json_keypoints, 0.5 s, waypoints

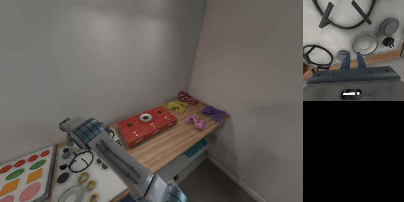R 704 295 58, 26 -6 -96, 22 98 0, 20. Base. Camera 1 105 711, 74 -44 -51, -51 -86 0
{"arm": {"points": [673.6, 302.8, 173.8, 700.1, 275.7, 58.1, 708.8, 315.1, 57.9]}, "base": [0.0, 0.0, 0.000]}

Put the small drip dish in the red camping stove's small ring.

{"arm": {"points": [668.3, 300.5, 137.6, 694.7, 273.4, 21.9, 703.4, 312.7, 21.7]}}
